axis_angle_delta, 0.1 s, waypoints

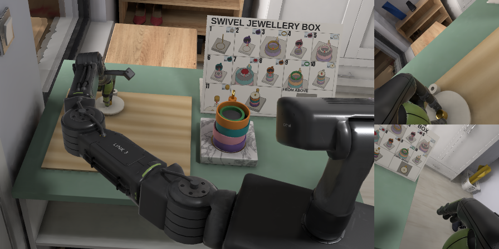R 382 -140 320, 0 0 -100, 100 0 0, 96, tips 15 -12 123, 21 106 124, 4 106 125, -13 107 122, -28 104 102. L 559 626 37, 0 0 -100, -98 -18 0, 2, tips 15 -36 125, 15 -60 125, 7 -44 66, -9 -40 58, -21 -40 53. Base. Camera -504 105 951, 74 19 -65, 30 -95 7

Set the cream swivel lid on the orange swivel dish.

right position: -0.1 -0.1 0.0; rotation: 0.65 -0.75 0.11 0.2
left position: -0.4 -2.2 3.0; rotation: 0.18 -0.19 0.97 0.9; gripper: 0.0; thumb: 0.1 -0.5 -0.2; index: 0.1 0.6 -0.2; middle: 0.0 0.0 -0.2; ring: -0.1 -0.1 -0.1; little: 0.0 -0.1 -0.1
base: 0.0 0.0 0.0
